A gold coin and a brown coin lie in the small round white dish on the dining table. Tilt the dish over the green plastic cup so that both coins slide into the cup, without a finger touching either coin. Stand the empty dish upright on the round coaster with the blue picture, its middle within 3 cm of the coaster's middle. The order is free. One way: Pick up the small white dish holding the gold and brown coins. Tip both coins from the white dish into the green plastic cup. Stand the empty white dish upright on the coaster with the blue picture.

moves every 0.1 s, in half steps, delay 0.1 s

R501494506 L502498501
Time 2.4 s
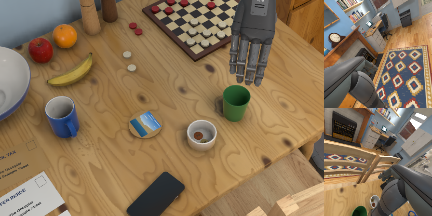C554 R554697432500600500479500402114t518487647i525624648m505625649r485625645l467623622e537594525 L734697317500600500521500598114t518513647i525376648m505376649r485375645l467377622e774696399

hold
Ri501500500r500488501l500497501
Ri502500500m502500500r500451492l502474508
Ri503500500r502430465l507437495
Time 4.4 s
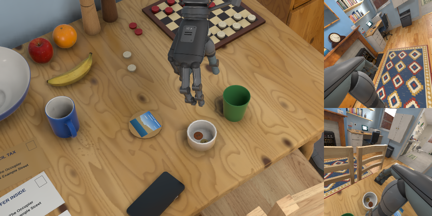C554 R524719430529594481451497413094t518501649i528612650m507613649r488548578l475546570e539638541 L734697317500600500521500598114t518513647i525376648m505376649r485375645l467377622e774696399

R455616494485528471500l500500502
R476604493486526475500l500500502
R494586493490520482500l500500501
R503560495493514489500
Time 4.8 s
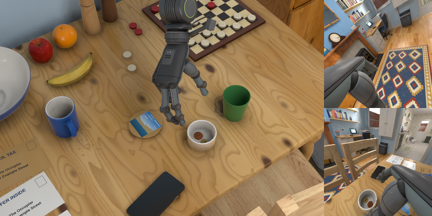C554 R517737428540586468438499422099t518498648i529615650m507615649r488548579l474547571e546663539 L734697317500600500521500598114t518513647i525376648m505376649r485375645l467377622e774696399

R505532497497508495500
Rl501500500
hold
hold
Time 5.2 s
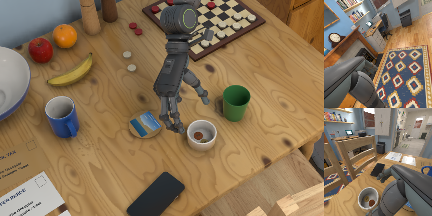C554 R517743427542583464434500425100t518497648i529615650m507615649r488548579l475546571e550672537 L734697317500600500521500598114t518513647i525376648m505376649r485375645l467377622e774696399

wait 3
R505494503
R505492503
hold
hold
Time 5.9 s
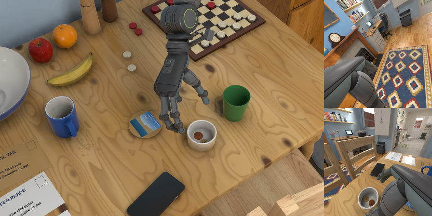C554 R517743427542583464434500425100t518497648i529615650m507615649r488548579l475547571e550672538 L734697317500600500521500598114t518513647i525376648m505376649r485375645l467377622e773696399

hold
R505512495t500501500i500501500m500499500
R509530488m500501500
R516548480t500505501i500499500m500498500r500500499l500500499
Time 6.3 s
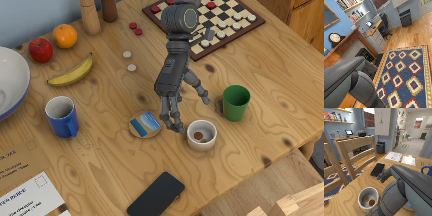C554 R517744427542583464434500425099t518498648i529615650m507614649r488548579l475547571e550672538 L734697317500600500521500598114t518513647i525376648m505376649r485375645l467377622e773696399

R523558476t500501500i500500499m500499500r500499500l500499500
R527558475m500501500l500500501
R526554480t500504500i500499500m500498500r500500499l500500499
R521540483498500500500t500499500i500498500m500499500r500501500l500501500
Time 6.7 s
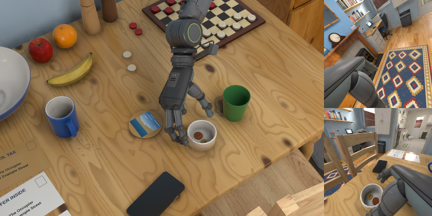C554 R521753423542583464434500425097t518499648i529615649m507614649r488547579l475546571e554681533 L734697317500600500521500598114t518513647i525376648m505376649r485375645l467377622e773696399

R516530490
R511516493r500500501
hold
hold
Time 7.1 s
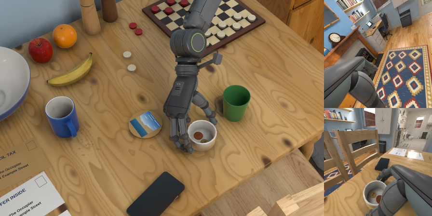C554 R523759421542583463434500425096t518499648i529613649m507613649r488548579l474547571e558686530 L734697317500600500521500598114t518513647i525376648m505376649r485375645l467377622e773696399

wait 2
Rt500503500i500495500m500497500
Rt500506500i500492500m500493500
Rt500509500i500490500m500490500
Rt500510500i500489500m500489500
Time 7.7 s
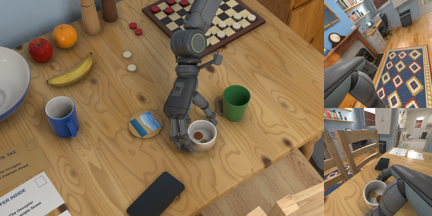C554 R523759421542583463434500425086t518503648i528607649m507608649r488548579l474547571e558687530 L734697317500600500521500598114t518513647i525376648m505376649r485375645l467377622e773696399

Rt500511500i500489500m500489500
Rt500510500i500494500m500494500
Rt500498500i500499500m500499500
Rt500504500i499497500m500497499r500500499l501500499
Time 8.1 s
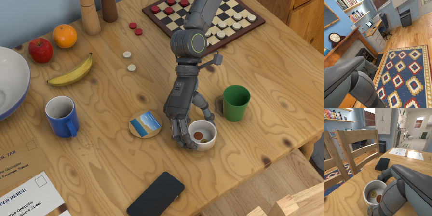C554 R523759421542583463434500425069t518511648i529598649m507599650r488548579l474547571e558687530 L734697317500600500521500598114t518513647i525376648m505376649r485375645l467377622e773696399

Rt500511500i499494500m500494499r500500496l501500497
Rt501518498i499491499m500492498
R502488501r500500496l501500497
R502472501t501518498i500491499m500491498r500500497l501501497
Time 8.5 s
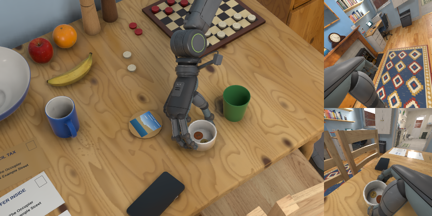C554 R523759421542583463434500425067t518512648i528596649m507598649r488548575l475547568e558687530 L734697317500600500521500598114t518513647i525376648m505376649r485375645l467377622e773696399

R504442507502500501500r500500497
R506408519506498507500m500491499r500500497l500500497
R512386536509492514500t501518499r500501497l500500497
R519382555515488521500
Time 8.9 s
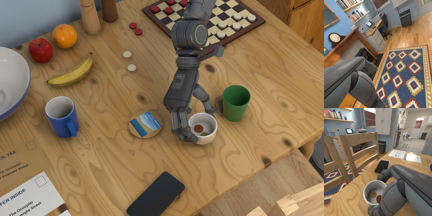C554 R523750422540585465435500424067t518512648i529596649m508598649r489548572l475548565e555682534 L733697317500600500521500598114t518513647i525376648m505376649r485375645l467377622e773696399

R528394576521484528500r500501497l500501497
R534414593526482531500
R538438600526480531500r499501497
R538458602523482530500l500501499
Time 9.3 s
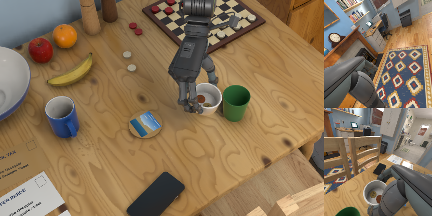C554 R526734435528594478441499419067t518512648i529596649m508597649r489549568l474548561e546658546 L734697317500600500521500598114t518513647i525376648m505376649r485375645l467377622e774696399

R534476593520484524500
R530488575517486519500r500502499
R520496553511490514500
hold
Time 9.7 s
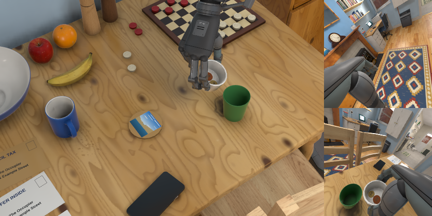C554 R531730450516598491449500414067t518511648i529596649m508597649r488550567l474549561e543637552 L734697317500600500521500598114t518513647i525376648m505376649r485375645l467377622e774696399

R507496513
hold
hold
hold
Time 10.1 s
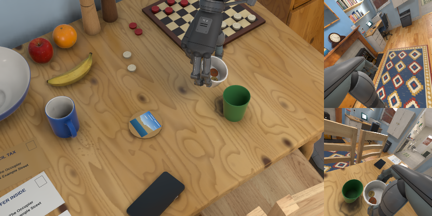C554 R531730453513599493450500413067t518512648i529596649m508597649r488551567l474549561e543633553 L734697317500600500521500598114t518513647i525376648m505376649r485375645l467377622e773696399

R504494501506500509500
R508492500512500518500
R513490495519500528500
R519488492523500536500
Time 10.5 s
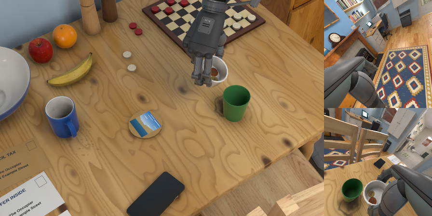C554 R532730453508600497450501413067t518512648i529596649m508597649r488551567l474549561e543634553 L734697317500600500521500598114t518513647i525376648m505376649r485375645l467377622e773696399

R520490489524500540500
R524490488524502542500
R525494486524502542500
R527494485526502541500
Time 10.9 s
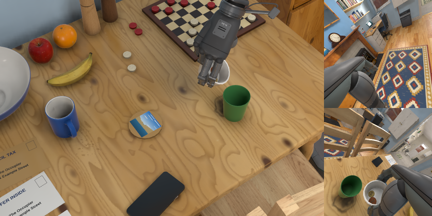C554 R533729451486599510449501414067t518512648i529596649m508597649r488551567l474549561e545646551 L734697317500600500521500598114t518513647i525376648m505376649r485375645l467377622e773696399

R529498483526500541500
R531500483526500541500
R531504483526502541500
R531504483526502541500
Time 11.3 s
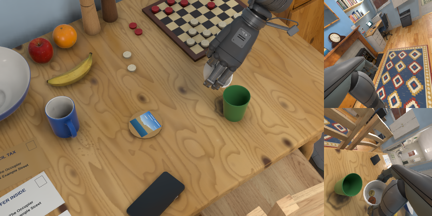C554 R537729449464590523449501414067t518512648i529596649m508597649r488551567l474549561e554673546 L734697317500600500521500598114t518513647i525376648m505376649r485375645l467377622e773696399

R531506485528502541500
R531508485528502541500
R530510487528502541500
R526510488528502541500
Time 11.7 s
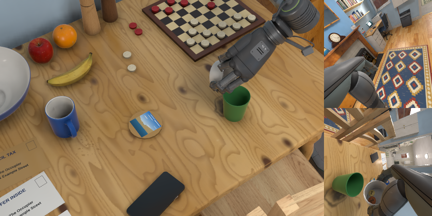C554 R540729447445576536447502415067t519512648i529596649m508597649r488551567l474549561e573701535 L734697317500600500521500598114t518513647i525376648m505376649r485375645l467377622e773696399

R524510490528500541500
R522508491528500541500
R522506489528500543500
R522504489528500543500
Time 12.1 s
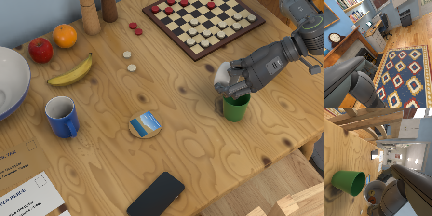C554 R543730445429553547446502416067t519512648i529596649m508597649r488551567l474549561e601720524 L734697317500600500521500598114t518513647i525376648m505376649r485375645l467377622e773696399

R522504489528500541500
R522506489528498541500
R520506489526498539500
R519506492523498538500
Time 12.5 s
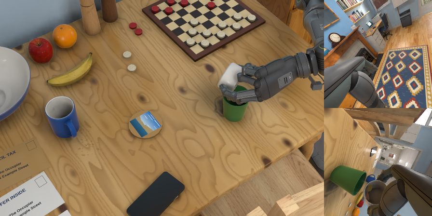C554 R546730444421531553445503417067t519511648i529596649m508597649r488551567l474549561e615725519 L734697317500600500521500598114t518513647i525376648m505376649r485375645l467377622e773696399

R515506494520498532500
R513504495516498525500
hold
R504500499506500507500
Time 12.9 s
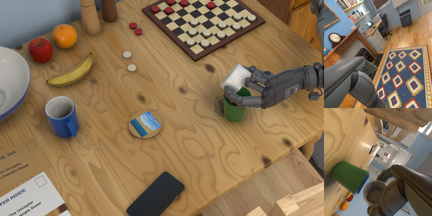C554 R548730442417511555445502416067t519511648i529596649m508597649r488551567l474549561e626727517 L734697317500600500521500598114t518513647i525376648m505376649r485375645l467377622e773696399

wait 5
R500498502
hold
hold
R478496511492500494500
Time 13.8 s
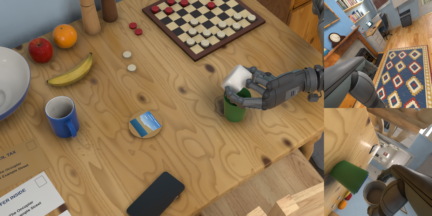C554 R548730442417508555445503416067t519511648i529596649m508597649r488551567l474549561e627727516 L734697317500600500521500598114t518513647i525376648m505376649r485375645l467377622e773696399

R453492519487502487500
R425494521479502478500
R409498517473504471500
R404502510470504466500
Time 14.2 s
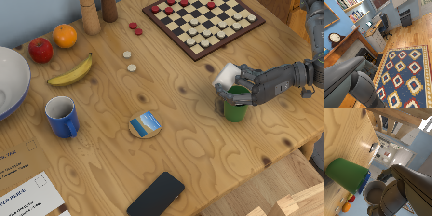C554 R540731445418519555445500417067t519511648i529596649m508597649r488551567l474549561e618725519 L734697317500600500521500598114t518513647i525376648m505376649r485375645l467377622e773696399

R404506504469504464500
R409508496467504464500
R414510493467504464500
R418512492467504464500
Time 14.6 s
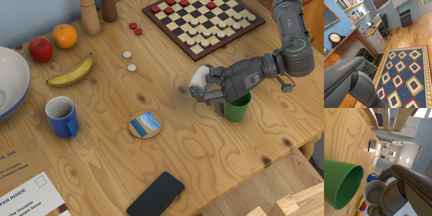C554 R525733445426544551442497418067t519511648i529596649m508597649r488551567l474549561e593717522 L734697317500600500521500598114t518513647i525376648m505376649r485375645l467377622e773696399

R422514493467504463500
R426514492467504463500
R430514492467504464500
R436514490467504464500
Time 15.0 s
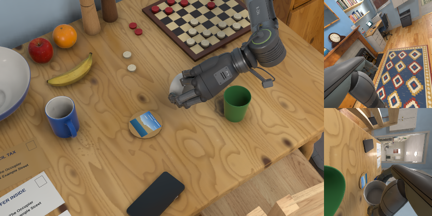C554 R512738442439567543439495421067t519511648i529596649m508597649r488551567l474549561e573703525 L734697317500600500521500598114t518513647i525376648m505376649r485375645l467377622e773696399

R440514491467504464500
R443514493467504464500
R445514494467504464500
R447512494465504465500
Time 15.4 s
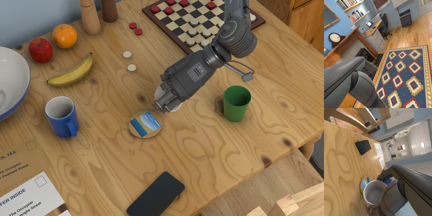C554 R502742440455584531436494423067t519511648i529596649m508597649r488551567l474549561e559689528 L734697317500600500521500598114t518513647i525376648m505376649r485375645l467377622e773696399

R451512493465504465500
R455512494465504465500t499518498
R458514495467502464500
R460514497467504464500
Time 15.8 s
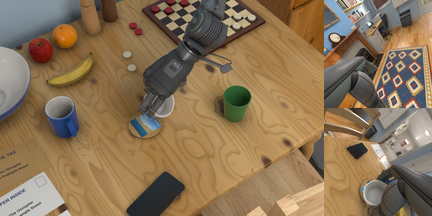C554 R495745438474596515433493426067t518512648i529596649m508597649r488551567l474549561e552679531 L734697317500600500521500598114t518513647i525376648m505376649r485375645l467377622e773696399

R463512498467504464500
R467512497467504464500
R469510499468504466500
R471512500468504468500
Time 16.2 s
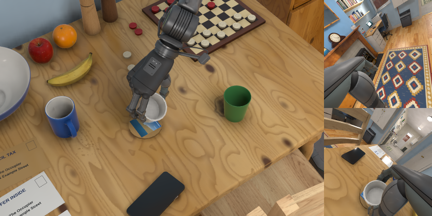C554 R489748436495600498430495428067t518512648i529596649m508598649r488551567l474549561e548673531 L734697317500600500521500598114t518513647i525376648m505376649r485375645l467377622e774696399

R476510502468504468500
R478510501470504470500t502518499
R482508500473506471500
R484508502473506471500
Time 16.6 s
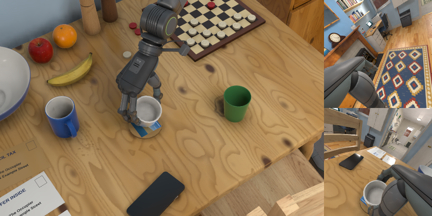C554 R485751435515597479428496431067t518512648i529596649m508597649r488551567l474549561e547673527 L734697317500600500521500598114t518513647i525376648m505376649r485375645l467377622e774696399

R488508503473504471500
R490508502473504471500
R490508502473504473500
R492506502479504478500
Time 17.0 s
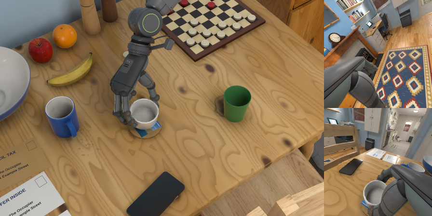C554 R484753435530589465426499433067t518512648i529596649m508597649r488551567l474549561e548675522 L734697317500600500521500598114t518513647i525376648m505376649r485375645l467377622e774696399

R496506501484502483500
R500502500489502490500
hold
hold
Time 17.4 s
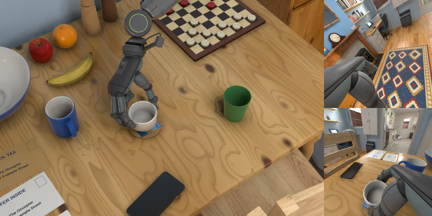C554 R483754435536583458425499434067t518512648i529596649m508597649r488551567l474549561e548677517 L734697317500600500521500598114t518513647i525376648m505376649r485375645l467377622e774696399

hold
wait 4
R504494501
hold
hold
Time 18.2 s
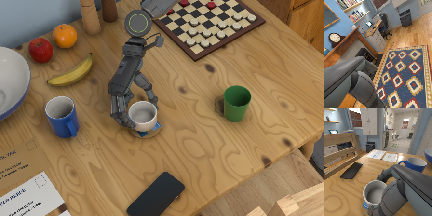C554 R483754435536583458424499434067t518512648i529596649m508597649r488551567l474549561e548677517 L734697317500600500521500598114t518513647i525376648m505376649r485375645l467377622e774696399

hold
R502498501
R503502503
R505506503
R505508503
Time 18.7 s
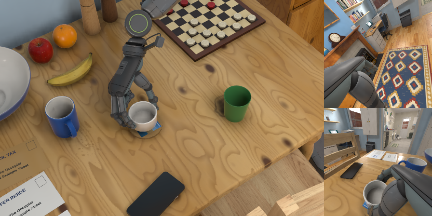C554 R483754435536583458425499434067t518512648i529596649m508597649r488551567l474549561e548677517 L734697317500600500521500598114t518513647i525376648m505376649r485375645l467377622e774696399

R502508501
R502508501
R502508501
R504510501
